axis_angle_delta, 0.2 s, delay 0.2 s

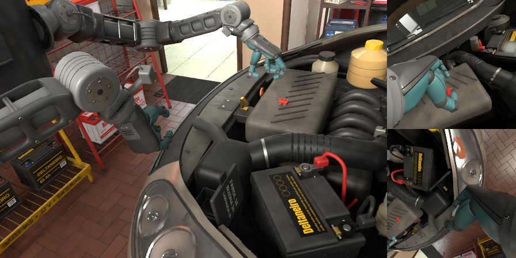R 501 62 1006, -11 91 -39, 26 -36 -90, 15, tips 16 26 124, 16 67 124, 6 44 73, -10 40 65. L 584 495 907, 6 -16 -99, -100 -3 -5, 26, tips 16 -18 107, 16 -75 107, 6 -44 74, -10 -40 66. Camera 830 -363 1367, -43 69 -58, 88 46 -10

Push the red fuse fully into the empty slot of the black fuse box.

right position: -0.8 3.5 -1.5; rotation: 0.83 0.43 -0.35 24.1; gripper: 2.0; thumb: -0.1 -0.3 0.1; index: -0.1 0.4 0.1; middle: 0.0 0.0 0.1; ring: 0.0 0.0 0.0
left position: 4.3 5.0 -3.9; rotation: 0.02 0.44 -0.90 2.6; gripper: 2.7; thumb: 0.0 0.1 -0.1; index: -0.1 -0.1 0.0; middle: 0.0 0.0 0.0; ring: 0.0 0.0 0.0
